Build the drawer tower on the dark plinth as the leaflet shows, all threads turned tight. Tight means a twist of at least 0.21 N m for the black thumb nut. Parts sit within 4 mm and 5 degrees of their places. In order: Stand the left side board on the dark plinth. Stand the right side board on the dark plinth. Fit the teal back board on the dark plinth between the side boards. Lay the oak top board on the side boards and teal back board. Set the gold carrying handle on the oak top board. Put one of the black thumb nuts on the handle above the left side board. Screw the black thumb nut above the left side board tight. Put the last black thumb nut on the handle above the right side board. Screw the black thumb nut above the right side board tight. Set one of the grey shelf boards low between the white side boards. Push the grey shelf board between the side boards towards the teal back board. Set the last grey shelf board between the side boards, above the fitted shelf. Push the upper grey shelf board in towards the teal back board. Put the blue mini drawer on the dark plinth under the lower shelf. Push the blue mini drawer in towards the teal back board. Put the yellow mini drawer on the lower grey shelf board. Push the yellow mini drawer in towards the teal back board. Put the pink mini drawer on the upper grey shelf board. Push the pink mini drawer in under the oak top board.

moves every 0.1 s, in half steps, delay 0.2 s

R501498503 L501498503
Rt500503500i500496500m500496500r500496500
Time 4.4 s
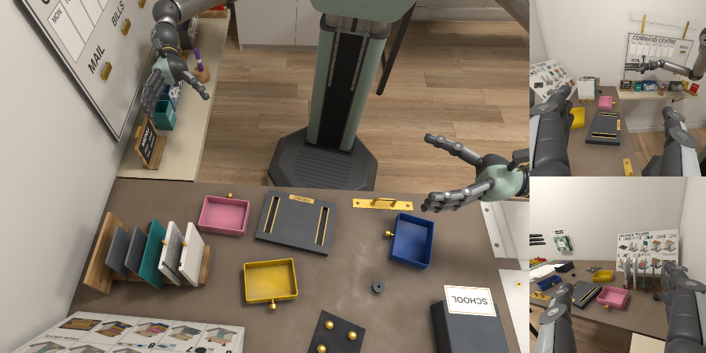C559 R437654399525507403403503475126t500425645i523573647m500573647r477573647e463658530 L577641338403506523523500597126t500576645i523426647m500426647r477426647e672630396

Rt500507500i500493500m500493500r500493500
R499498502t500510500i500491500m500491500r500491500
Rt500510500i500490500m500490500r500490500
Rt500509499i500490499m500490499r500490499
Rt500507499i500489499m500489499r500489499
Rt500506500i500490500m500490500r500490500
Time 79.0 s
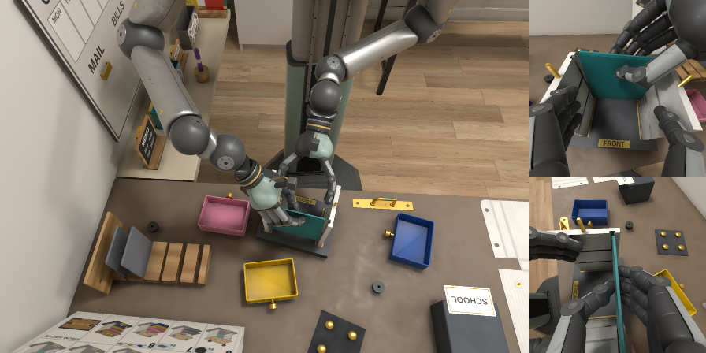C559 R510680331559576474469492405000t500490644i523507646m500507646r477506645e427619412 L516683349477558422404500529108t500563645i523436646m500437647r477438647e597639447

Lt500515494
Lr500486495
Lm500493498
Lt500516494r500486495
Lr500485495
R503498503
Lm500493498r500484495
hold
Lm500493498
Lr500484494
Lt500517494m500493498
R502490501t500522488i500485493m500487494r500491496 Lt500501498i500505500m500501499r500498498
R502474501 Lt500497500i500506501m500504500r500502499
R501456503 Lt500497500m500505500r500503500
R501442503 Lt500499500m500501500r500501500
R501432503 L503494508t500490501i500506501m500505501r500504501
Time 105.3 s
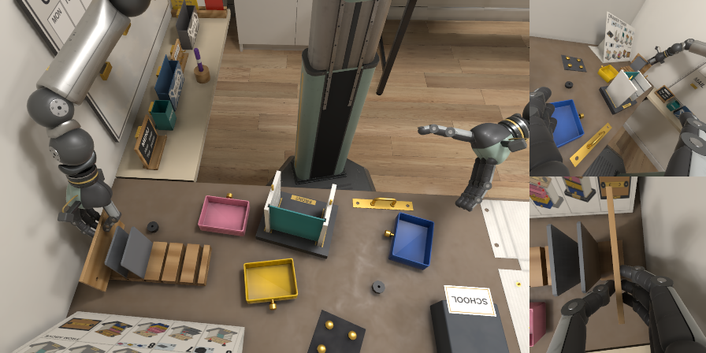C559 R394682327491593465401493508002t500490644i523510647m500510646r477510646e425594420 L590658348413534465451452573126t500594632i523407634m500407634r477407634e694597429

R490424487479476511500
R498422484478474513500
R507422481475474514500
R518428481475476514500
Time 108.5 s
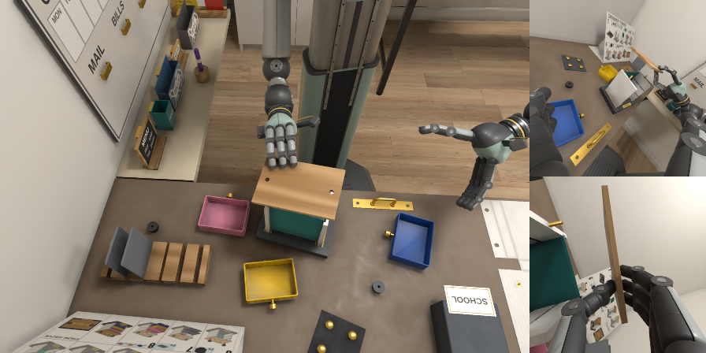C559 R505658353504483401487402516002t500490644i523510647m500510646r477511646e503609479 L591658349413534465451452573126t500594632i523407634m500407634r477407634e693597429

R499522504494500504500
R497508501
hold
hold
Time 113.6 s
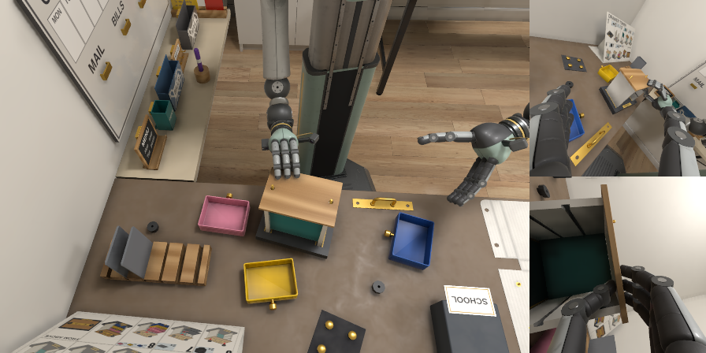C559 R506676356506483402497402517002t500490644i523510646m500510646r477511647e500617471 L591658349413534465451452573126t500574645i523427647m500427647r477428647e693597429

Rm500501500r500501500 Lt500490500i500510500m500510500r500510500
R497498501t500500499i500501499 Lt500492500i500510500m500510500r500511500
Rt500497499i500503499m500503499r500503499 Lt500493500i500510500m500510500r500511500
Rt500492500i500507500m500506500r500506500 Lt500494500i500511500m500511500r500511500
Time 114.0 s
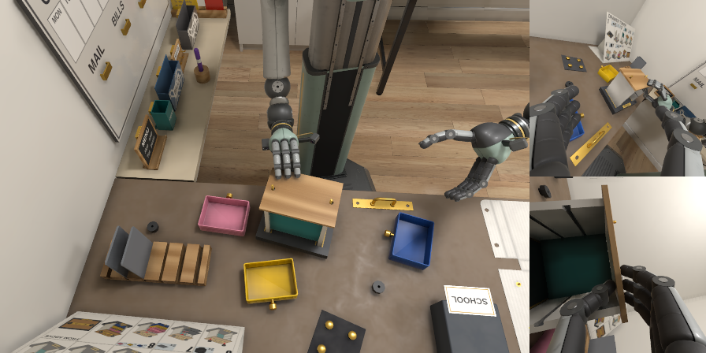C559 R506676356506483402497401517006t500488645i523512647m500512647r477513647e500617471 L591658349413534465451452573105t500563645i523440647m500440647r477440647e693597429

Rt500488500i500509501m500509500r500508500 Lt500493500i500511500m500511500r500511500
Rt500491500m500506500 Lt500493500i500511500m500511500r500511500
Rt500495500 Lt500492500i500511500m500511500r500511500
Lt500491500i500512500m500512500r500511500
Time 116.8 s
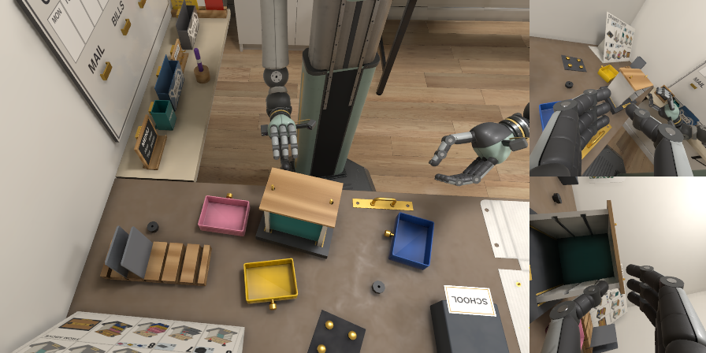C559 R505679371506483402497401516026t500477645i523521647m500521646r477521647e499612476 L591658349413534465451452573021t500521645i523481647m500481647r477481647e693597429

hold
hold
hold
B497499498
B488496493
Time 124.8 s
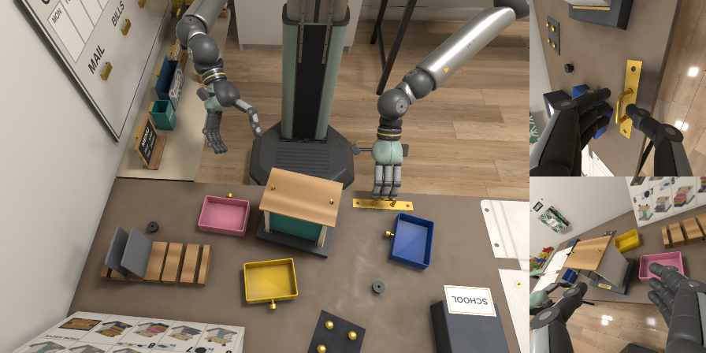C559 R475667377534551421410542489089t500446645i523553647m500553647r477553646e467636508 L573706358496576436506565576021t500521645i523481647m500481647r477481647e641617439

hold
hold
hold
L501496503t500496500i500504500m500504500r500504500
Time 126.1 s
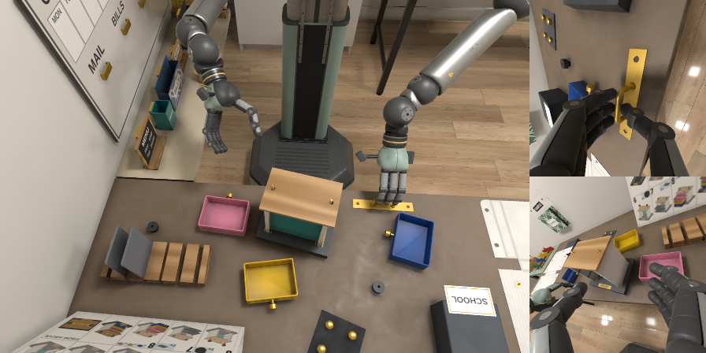C559 R475667378534551421410542489089t500446645i523553647m500553647r477553646e467636508 L575708357495576436506565576006t500513646i523490647m500489647r477490647e641617439

Lt500485493i500507496m500506497r500506497
Li500507497m500506498r500506498
hold
Lt500487494
L499494502
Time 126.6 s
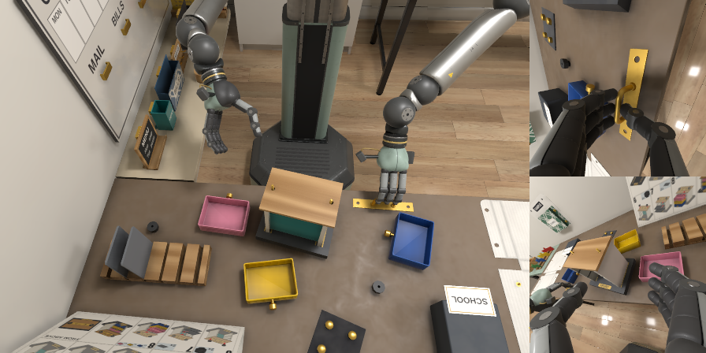C559 R475667378534551421410542489089t500446645i523553647m500553647r477553646e467636508 L575708357495576436506565576004t500512645i523491647m500490646r477490646e641617439

L499478502
L497458501e519482495
L486442503499502502500
L471432503500504500500
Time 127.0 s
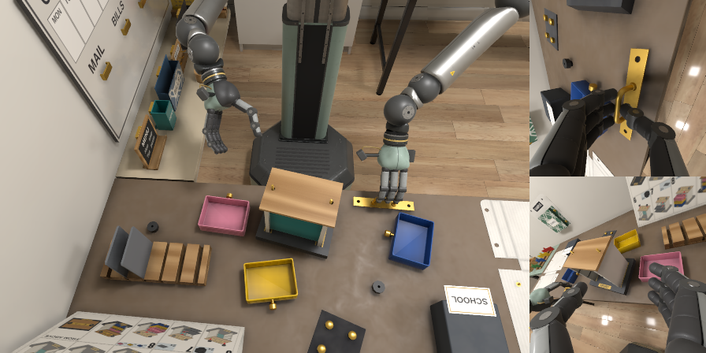C559 R475667378534551421410542489089t500446645i523553647m500553647r477553646e467636508 L575704357495576436506565576004t500512645i523491647m500490647r477490647e643615439

L455424506500504500500
R499498502 L442416510500504500500
L435416511500504500500e489500485
L434414510500506500500
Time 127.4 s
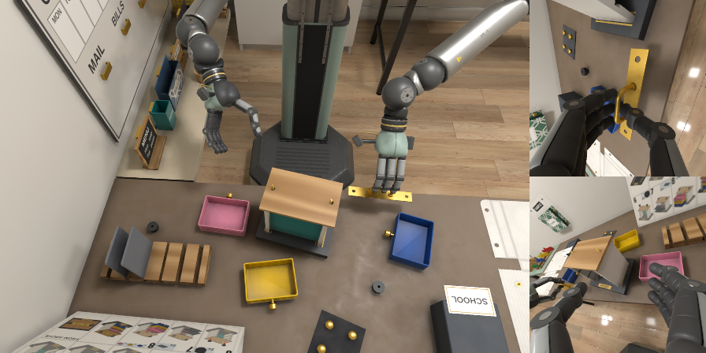C559 R475666378534551421410542489089t500446645i523553647m500553647r477553646e467637508 L568690358493576436507565576004t500512645i523491647m500490647r477490647e645613438

L433416512500506500500
L430420513500506500500
L427424512500506500500
L422428506500508500500
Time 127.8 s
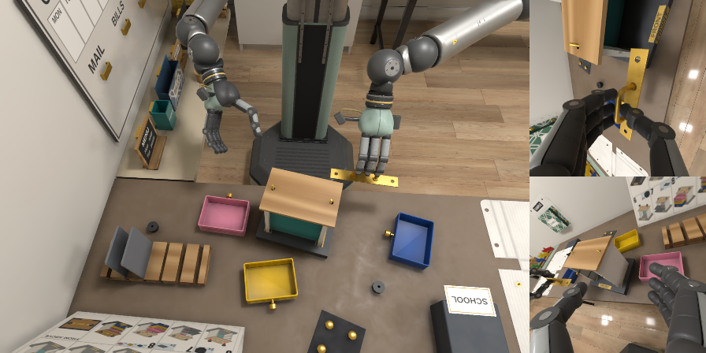C559 R475666377534551421410542489089t500446645i523553647m500553647r477553646e467636508 L551670360490576436511565575004t500511645i523491647m500490647r477490647e638617436

L415440492500510500500
L409456479501510498500
L412476461500510500500
L417492448500510500500
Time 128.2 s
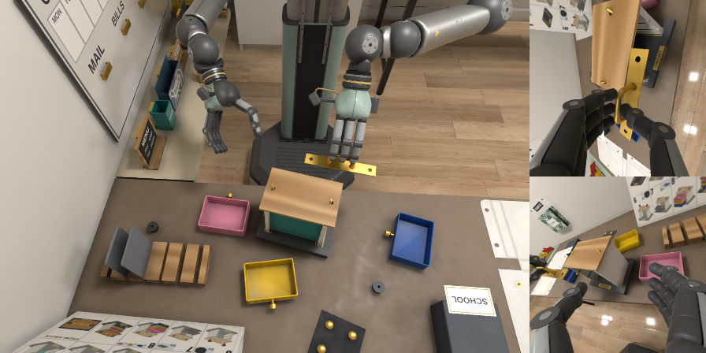C559 R475666378534551421410542489089t500446645i523553647m500553647r477553646e467636508 L533657359486577437517564575004t500511645i523491647m500490647r477490647e620626435

L431502447500508500500
L444504452499506502500e453478451
L460504460499504502500e466478461
L472502472497504501500e474486475
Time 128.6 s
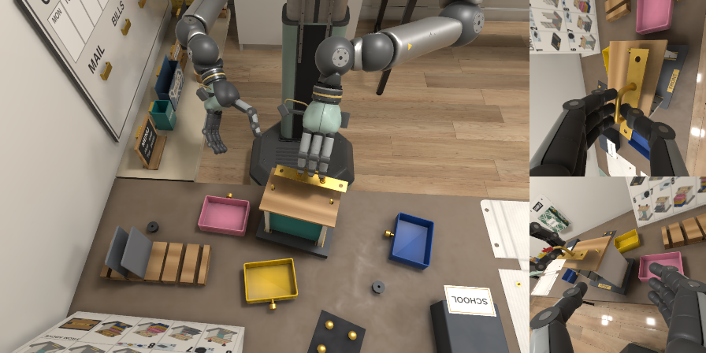C559 R475667377534551421410542489089t500446645i523553647m500553647r477553646e467636508 L517657347483577438521564574004t500511645i523491647m500490647r477490647e605624424

L486500486e485494488
L499500497500502500500e495498496
hold
hold
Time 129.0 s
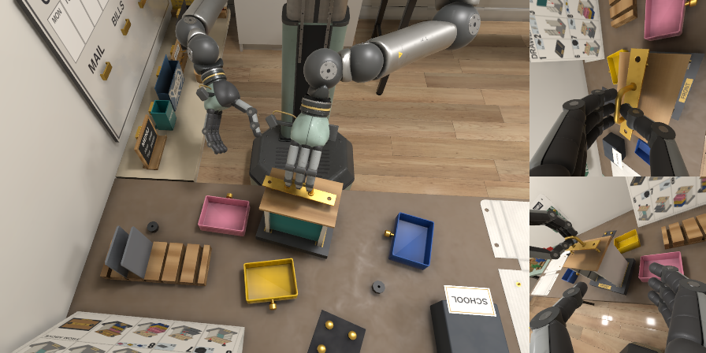C559 R475666378534551421410542489089t500446645i523553647m500553647r477553646e467637508 L513658343481576438523564573004t500511645i523491647m500490647r477490647e602622421

hold
Lt500488495m500507497r500507497
hold
hold
hold
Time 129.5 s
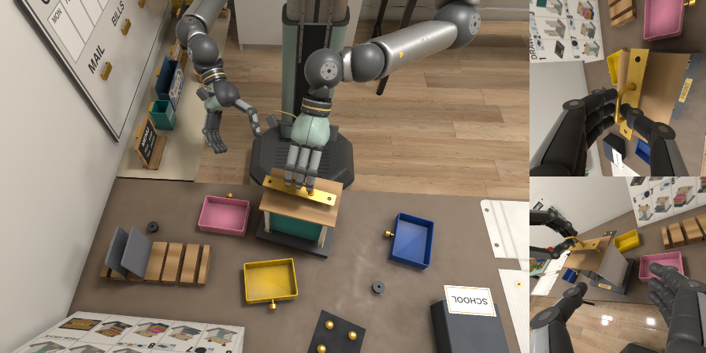C559 R475666378534551421410542489089t500446645i523553647m500553647r477553646e467636508 L513658343481576438523564573004t500512645i523491647m500490646r477490646e602622421

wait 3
L504500501
L507502505496498500500
L509506506496496500500
L509508504496496500500
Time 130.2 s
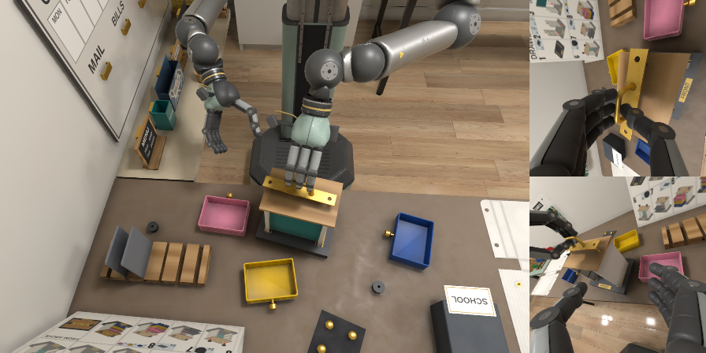C559 R475666378534551421410542489089t500446645i523553647m500553647r477553646e467636508 L513658343481576438522565573004t500512645i523491647m500490646r477490646e602622421

L507508505
L505508504497498501500
L503508503497498501500
L504510501
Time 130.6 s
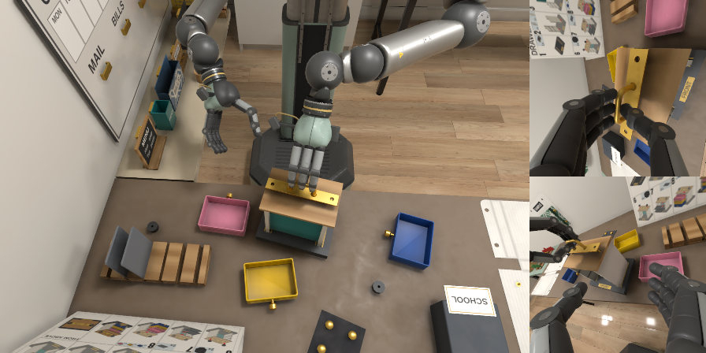C559 R475666378534551421410542489089t500446645i523553647m500553647r477553646e467636508 L514660343482574436521567571004t500512645i523491647m500490646r477490646e606620420

L501510503
L501510503
L501508503
L502508501
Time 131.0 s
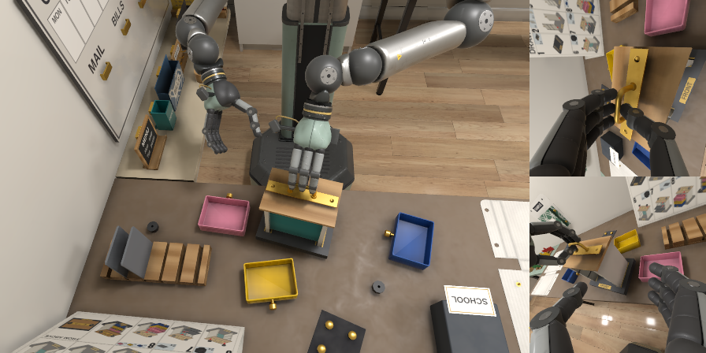C559 R475666378534551421410542489089t500446645i523553647m500553647r477553646e467636508 L515663343483574435520567571004t500512645i523491647m500490646r477490646e607619419

L502508501
hold
hold
L501502503t500492496i500505498m500504498r500505498
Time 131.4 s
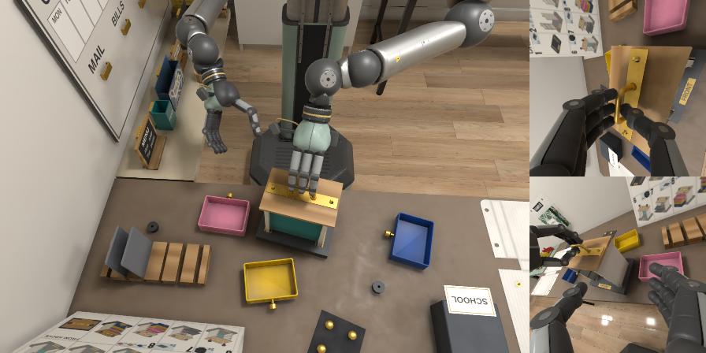C559 R475666378534551421410542489089t500446645i523553647m500553647r477553646e467636508 L515664343483574435520568571004t500512645i523490647m500489646r477490646e607619418

Lt500498500i500501500m500501500r500501500
Lt500501500i500499500m500499500r500499500
hold
Lt500501500i500499500r500499500
Lt500501500m500499500
Lt500504500i500497500m500497500r500497500
Lt500507499i500491499m500492499r500492499
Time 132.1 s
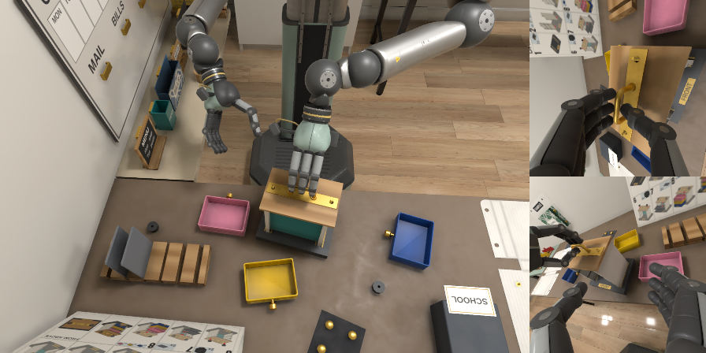C559 R475667377534551421410542489089t500446645i523553647m500553647r477553646e467637508 L515665343483574435520568571008t500513645i523488647m500487647r477488647e607619418

Lt500508500m500493500r500492500
L501496503i500494500r500495500
Li500498500
hold
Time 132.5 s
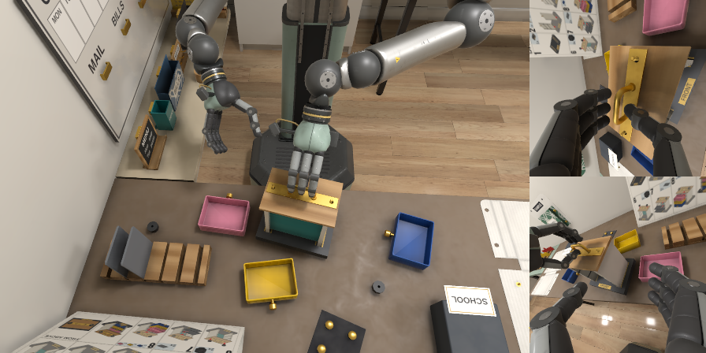C559 R475666378534551421410542489089t500446645i523553647m500553647r477553646e467636508 L515665343483574435520567571021t500520645i523480646m500481646r477481646e607619418

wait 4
L502494505
L504482517
L510468530
L512458539
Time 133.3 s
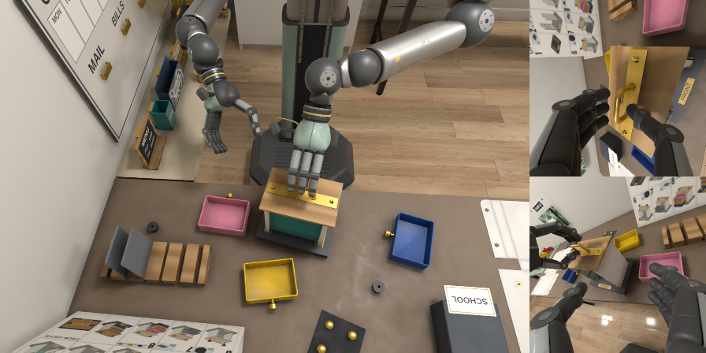C559 R475666377534551421410542489089t500446645i523553647m500553647r477553646e467636508 L515664344483574435520568571023t500522645i523480646m500480647r477480646e607619419

L511458539
L508474524
hold
L500498500
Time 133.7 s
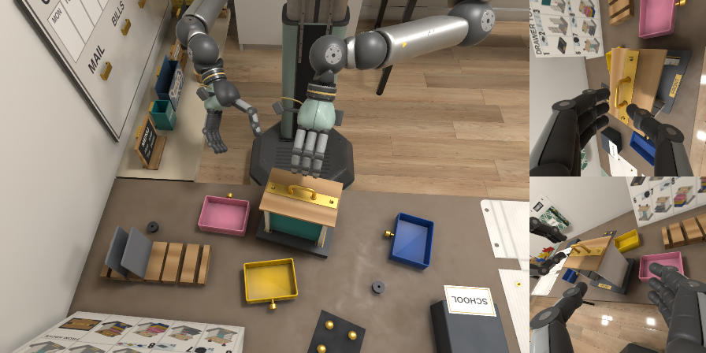C559 R475666378534551421410542489089t500446645i523553647m500553647r477553646e467636508 L517655352482574435520568571023t500522645i523480646m500480647r477480646e610622423

hold
Lt500501500i500498501m500499500r500498501
Lt500511503i500486503m500489503r500486503
Lt500528505i500463503m500471504r500463503
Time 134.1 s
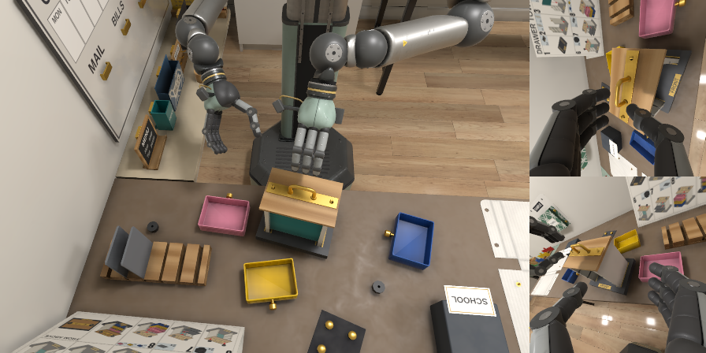C559 R475667377534551421410542489089t500446645i523553647m500553647r477553646e467637508 L517655351483574435520567571024t500522645i523480647m500480647r477480647e610622423

Lt500543503i500439494m500457502r500439494
Lt500545497i500434481m500458497r500434481
Lt500531495i500453479m500472495r500453479
Lt500517495i500477485r500477485
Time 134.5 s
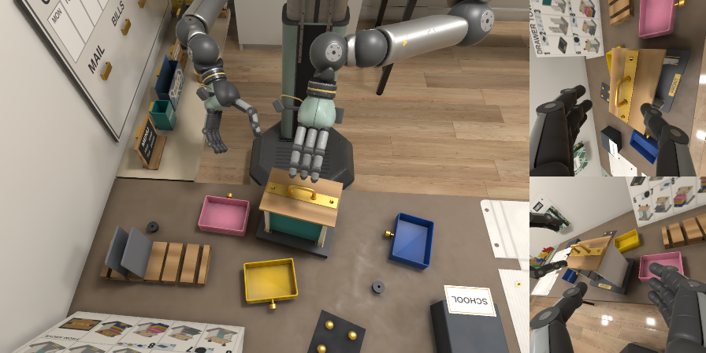C559 R475666378534551421410542489089t500446645i523553647m500553647r477553646e467636508 L517655351483574435520568571101t500559650i523421645m500439650r477421645e610622423

Li500491493r500491493
hold
L501498503501498503500t500500499m500502500
L503498503506492507500t500495499m500506500
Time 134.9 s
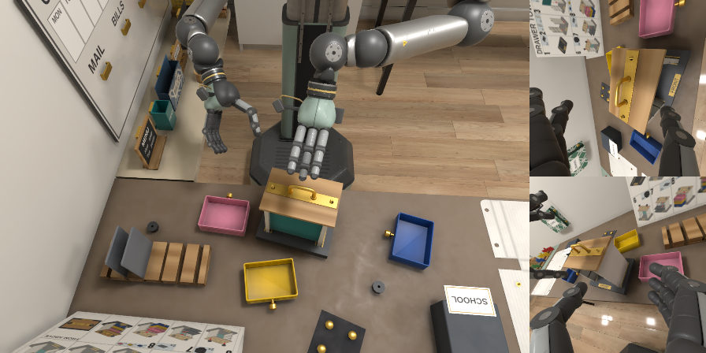C559 R475666378534551421410542489089t500446645i523553647m500553647r477553646e467636508 L517655351483574435520568571126t500574646i523397629m500426647r477397629e610622423

L507500505511484511500t500492499m500509500
L512502507514478514500t500490500m500510500
R504496501500496500500 L519504507517474517500t500490500m500510500
R511492500500488506500 L525506508517472517500t500492500m500510500
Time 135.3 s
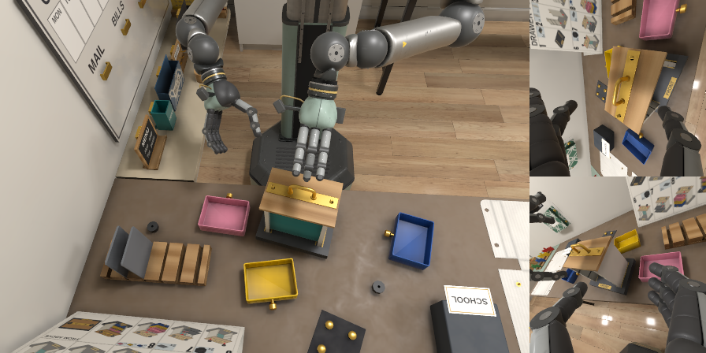C559 R475666377534551421410542489089t500446645i523553647m500553647r477553646e467636508 L518656352483577438510564576116t500568645i523397629m500434647r477397629e607625427

R520486497499482513500 L527508508518472516500t500494500m500511500
R533476494498476516500 L528510505518472516500t500494499m500511499
R542468491497470518500 L531512504518470516500t500494499m500511499
R541466488497470518500 L533512502516470513500t500493499m500511500
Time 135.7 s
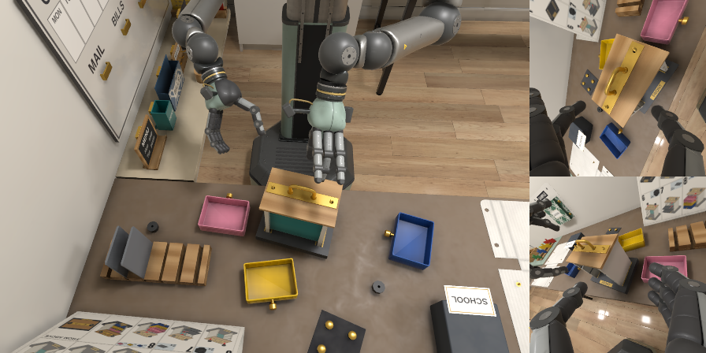C559 R479664377538553424409537480089t500446645i523553647m500553647r477553646e464637506 L523657353485583446485553584094t500559646i523397629m500447647r477397629e601632437

R543466485497468518500 L535512503516470513500t500492500m500511501
R543466483496468516500 L538514502515470512500t500491500m500506501
R544468481494468515500 L539516500515468510500t500491500m500505500
R545468479494468515500 L542516497515468510500t500491500
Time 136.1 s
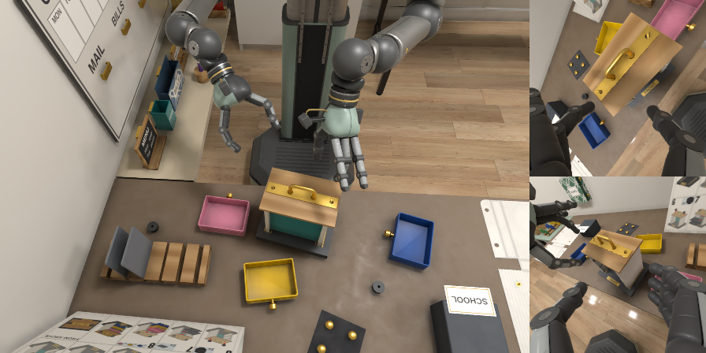C559 R489657373549558434413522455089t500446645i523553647m500553647r477553646e453637492 L531661353488588455458537583071t500550645i523397629m500461647r477397629e593636447

R546466477494468515500 L544518498515468510500t500491500
R548466476492466514500e465484413 L546520497515468510500t500502500m500503500
R553466476490466513500e451472412 L549520496515468510500t500494499i500502502m500515497r500502502
R558466473491466512500e451462407 L550520494516468508500t500498500i500501500m500501500r500501500
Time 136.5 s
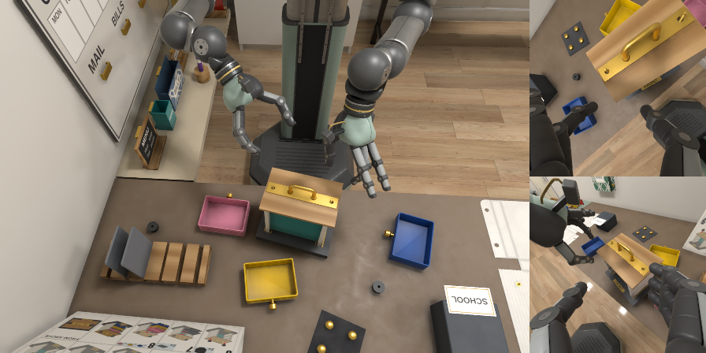C559 R498651369556560443423511437089t500446645i523553647m500553647r477553646e448636479 L539665353490592462439525575060t500542645i523397629m500463647r477397629e589637450

R560466474492468510500e470462407 L552520495515468506500t500495500
R564466474490468509500e482464409 L554520493513466505500i500498498m500493501r500498498
R567468477490470509500e493464413 L557522492513466505500i500498498r500498498
R559470480493476508500e495462425 L561522492515466506500
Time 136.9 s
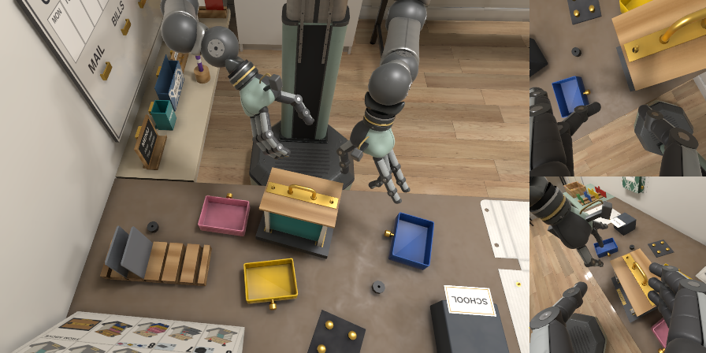C559 R513643362565562455444499417089t500446645i523553647m500553647r477553646e438627455 L552671351493596472419511557055t500539645i523401632m500466646r477401632e586637450

R546476486494482504500e501470442 L564522491515466506500i500496496r500496496
R524486494e503486471 L564524491514466503500i500497498r500497498
R508494501 L566524490513466501500
L571524489513466501500i500496497r500496497
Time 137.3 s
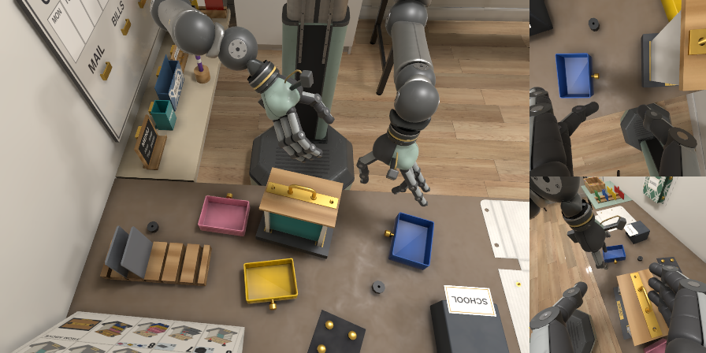C559 R522638358568563462455494411089t500446645i523553647m500553647r477553646e438621443 L565676348495598482406501535055t500538645i523401632m500464646r477401632e585636447

L573524490513466501500i500498498
L575524489513466499500
L577526490513466499500i500499499
L577524490512468498500
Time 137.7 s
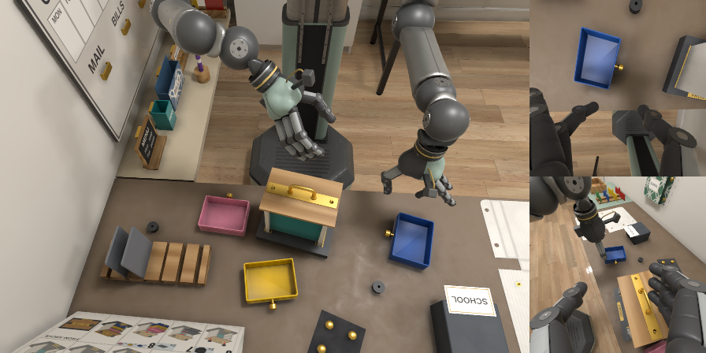C559 R522638358568562461455494411089t500446645i523553647m500553647r477553646e438622443 L581682346498600491400499510055t500538645i523399631m500464646r477398630e589634442

L569522493510470497500i500497497
R501498503 L558518495509476499500
L545514496507482498500
L522506500503490499500i500497497
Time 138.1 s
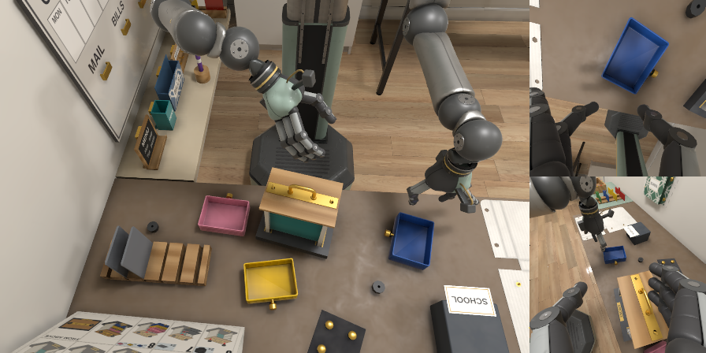C559 R523638358568562461455494411089t500446645i523553647m500553647r477553646e438622443 L597688344499600499401499487055t500538645i523399631m500464646r477399630e593632435

hold
hold
L499498502
hold
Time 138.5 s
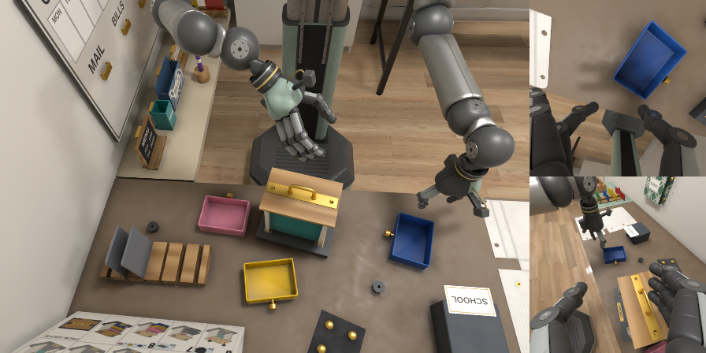C559 R523638358568562461455494411089t500446645i523553647m500553647r477553646e438622443 L599689344500600500402500483055t500538645i523400631m500464646r477399630e594631434

B504502494
L501498503 B514507481
B527513465
B537518451
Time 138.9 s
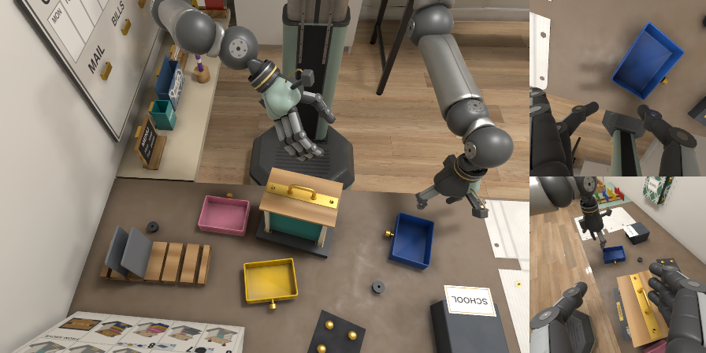C559 R520638357567562459453493412089t500446645i523553647m500553647r477553646e438622443 L597688340500600500401500485055t500538645i523400631m500464646r477399630e594631430

B543520443
B545521440
B543520444
B535516453
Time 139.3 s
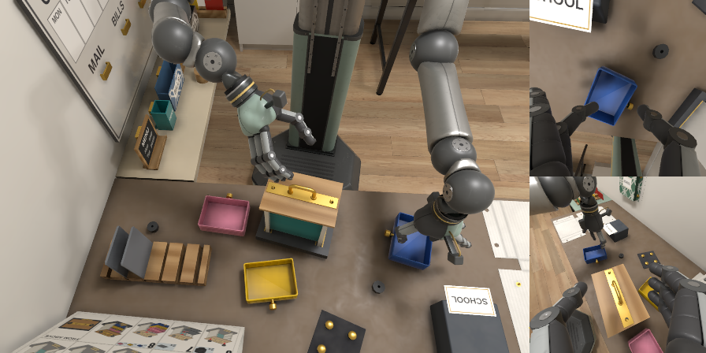C559 R504639341559563449439494421089t500446645i523553647m500553647r477553646e437621441 L577689312500600501400500502055t500538645i523400631m500464646r477399630e589631402

B525511466
B512506482
L499494508498500499500
hold
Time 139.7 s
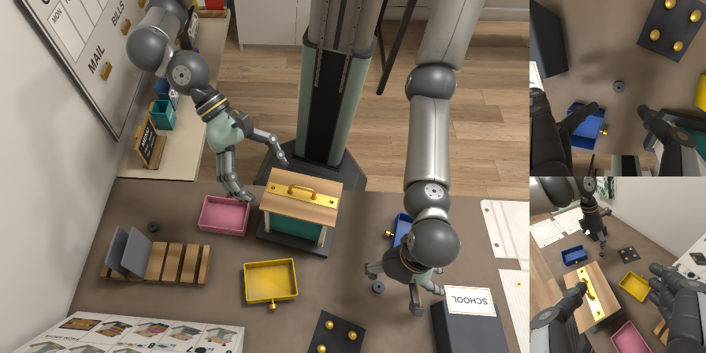C559 R492639333554563443431494428089t500446645i523553647m500553647r477553646e436622440 L561689297500600501401500513055t500538645i523400631m500464646r477399630e583631386

hold
hold
hold
hold
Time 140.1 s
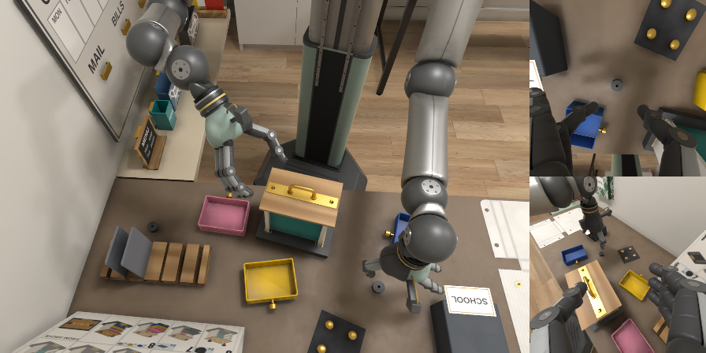C559 R492638335554562443431493428089t500446645i523553647m500553647r477553646e436622440 L561688298500600500401500512055t500538645i523400631m500464646r477399630e583631386

L501498503
hold
hold
R502500501t500501500i500499500m500499500r500499500 L501502503
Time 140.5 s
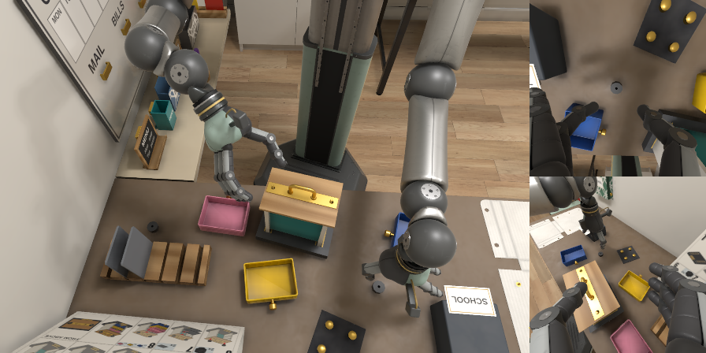C559 R492638334554562443431494428089t500446645i523553647m500553647r477553646e436622440 L561689297500600500401500512055t500538645i523400631m500464646r477399630e583631386

R510516491497492503500 L501528503
R519532479496484505500t500501500 L501552503
R525550474493478506500i500499500r500499500 L500554504
R531562471491474507500 L500542506
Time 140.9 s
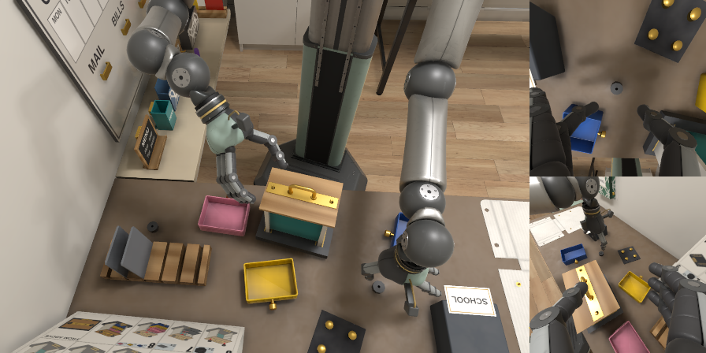C559 R493641333555562445434492425088t500447645i523552647m500552647r477552646e436622439 L561693298500600500401500512055t500538645i523400631m500464646r477399630e583631386

R532568474491474507500 L500522506
R528568479491476507500 L500506504
R524562482491478505500
R520552482491480505500
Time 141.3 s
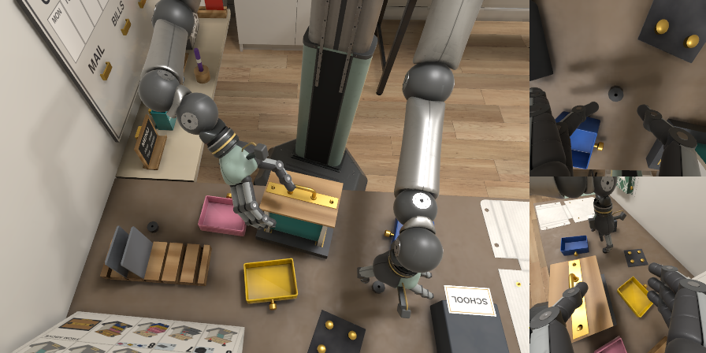C559 R501657325563562453452483414087t500447645i523552647m500552647r477552646e442621431 L561701298500600500401500512055t500538645i523400631m500464646r477399630e582631386

R515538484494484504500
R511526489497490503500
R506512496497494501500
hold
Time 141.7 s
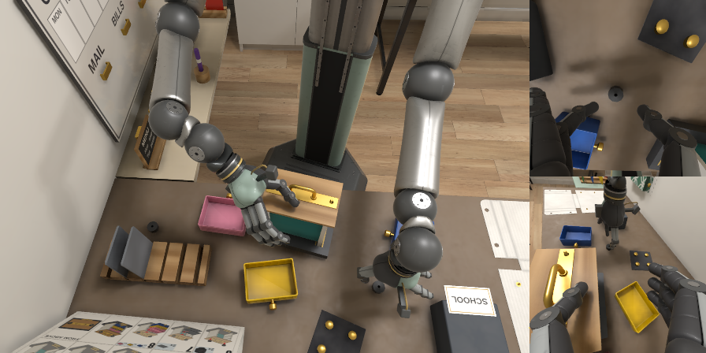C559 R504666322566562458464478409087t500447645i523552647m500552647r477552646e445620425 L561701298500600500401500512055t500538645i523400631m500464646r477399630e582631386

hold
hold
hold
hold
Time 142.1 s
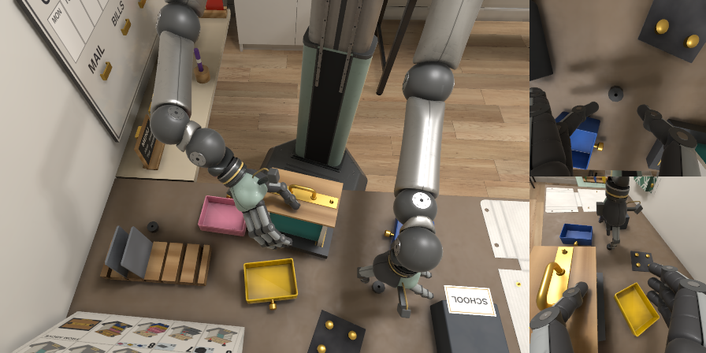C559 R504667322567562459465478409087t500447645i523552647m500552647r477552646e445619424 L561701298500600500401500512055t500538645i523400631m500464646r477399630e582631386

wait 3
L499496502
hold
L499498502
hold
hold
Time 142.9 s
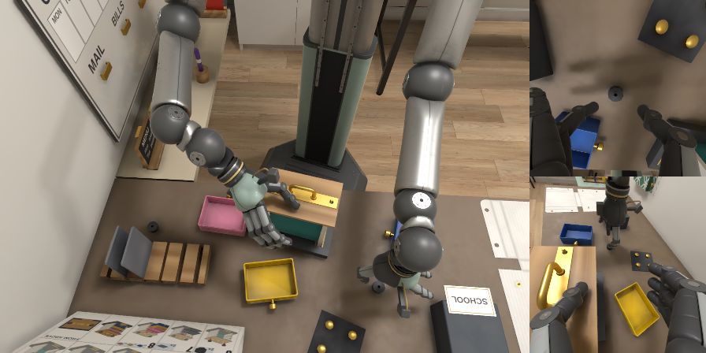C559 R504667322567562459464478409087t500447645i523552647m500552647r477552646e445619424 L561701298500600500401500512055t500538645i523400631m500464646r477399630e582631386

L502516501t500498500i500498498m500502500
L505534498499500502500t500495500m500505500
R501498503 L505542498t500491500m500508500
L502542501t500489500m500510500
L501536503t500488500m500512500
